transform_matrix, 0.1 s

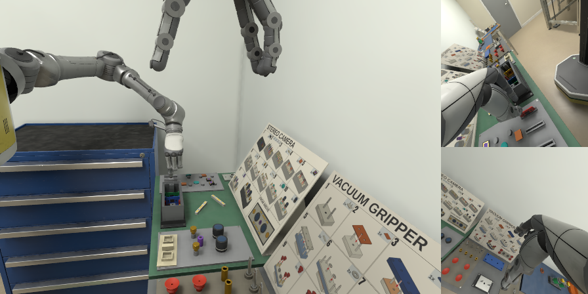R 569 -335 499, 0 0 -100, 100 0 0, 104, tips 9 -10 133, 25 112 135, 7 113 135, -11 113 131. L 526 295 74, 0 0 -100, -1 100 0, 5, tips 16 -35 134, 17 -66 136, 7 -47 80, -11 -44 72. Base. Camera 516 -672 509, 19 93 -32, 98 -18 4
right matrix: -0.001 1.000 -0.002 0.569 1.000 0.001 0.000 -0.335 0.000 -0.002 -1.000 0.499; gripper: 0.104; thumb: 0.009 -0.010 0.133; index: 0.025 0.112 0.135; middle: 0.007 0.113 0.135; ring: -0.011 0.113 0.131
left matrix: -1.000 -0.010 0.001 0.526 -0.010 1.000 -0.001 0.295 -0.001 -0.001 -1.000 0.074; gripper: 0.005; thumb: 0.016 -0.035 0.134; index: 0.017 -0.066 0.136; middle: 0.007 -0.047 0.080; ring: -0.011 -0.044 0.072
base: 0.000 0.000 0.000

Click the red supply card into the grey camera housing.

right matrix: -0.001 1.000 -0.003 0.570 1.000 0.001 0.000 -0.335 0.000 -0.003 -1.000 0.499
left matrix: -1.000 -0.010 -0.001 0.526 -0.010 1.000 0.004 0.302 0.000 0.004 -1.000 0.060; thumb: 0.016 -0.034 0.134; index: 0.017 -0.065 0.136; ring: -0.011 -0.043 0.072
